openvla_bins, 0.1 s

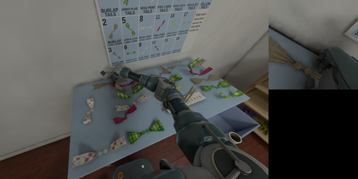R -181 -61 793, -16 70 70, -36 -70 62, 16, tips 17 25 107, 17 68 107, 6 44 74, -10 40 67, -22 39 60. Base. Head -17 49. Camera 1408, 0 -66 -75

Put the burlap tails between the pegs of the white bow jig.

127 129 130 128 128 128 42 128 128 128 128 128 128 128 128 128 128 128 128 128 128 128 128 128 128 128 128
